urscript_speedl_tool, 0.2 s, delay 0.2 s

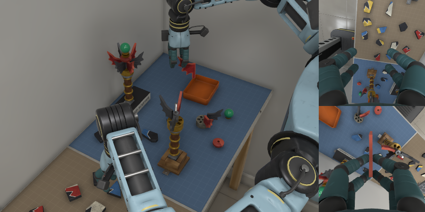R 59 717 968, 0 100 0, 11 0 -99, 1, tips 18 -10 131, 19 7 131, -19 6 130, -19 -6 130. L -86 736 505, 0 100 0, -93 0 36, 56, tips 18 36 131, 19 -36 131, -19 -36 131, -19 36 131. Base. Camera 1107, 0 68 73, 100 0 0

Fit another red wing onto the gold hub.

speedl(in_tool([-0.160, 0.158, 0.008, 0.00, -0.02, -0.21]), a=5) # right
rq_move(255) # right
set_thumb([0.000, 0.000, 0.000]) # right
set_index([0.000, 0.000, 0.000]) # right
set_middle([0.000, 0.000, 0.000]) # right
set_ring([0.000, 0.000, 0.000]) # right
speedl(in_tool([0.002, 0.000, 0.000, 0.00, 0.00, 0.00]), a=5) # left
rq_move(127) # left
set_thumb([0.000, 0.000, 0.000]) # left
set_index([0.000, 0.000, 0.000]) # left
set_middle([0.000, 0.000, 0.000]) # left
set_ring([0.000, 0.000, 0.000]) # left
set_base([0.000, 0.000, 0.00])
